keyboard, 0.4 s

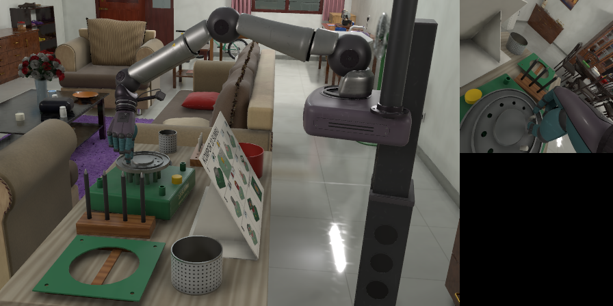R -284 517 1337, 1 100 0, -1 0 -100, 9, tips 15 29 124, 15 64 125, 7 42 71, -10 41 62, -22 40 56. Base. Camera 666, 1 35 94, 100 -3 0

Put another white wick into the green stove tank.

> d2 r16 w1 x1 middle -1 0 2 ring 0 0 2 little 1 0 2
